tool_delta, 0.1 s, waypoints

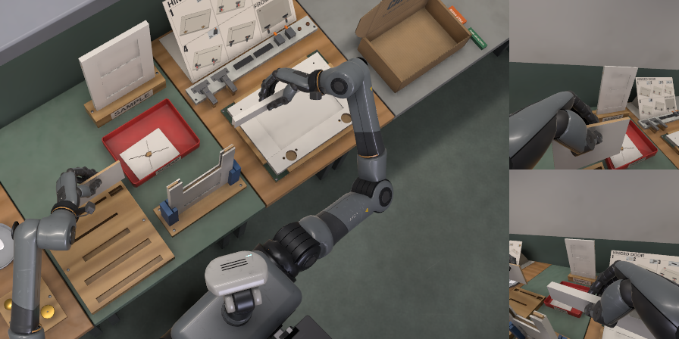R 165 1569 764, -51 78 -36, -61 -4 79, 8, tips 17 33 123, 25 58 124, 6 57 124, -13 56 120. L -271 1646 565, 53 72 44, 58 7 -81, 0, tips 17 -38 123, 24 -54 125, 6 -53 124, -13 -51 121. Base. Camera 1929, 8 94 34, 100 -8 0

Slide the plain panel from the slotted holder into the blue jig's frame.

R500500499500501500492t504533485i498480490m500485492r500496499 L593519474500500500500t505468483i498521489m500507496r500505497 B501500500
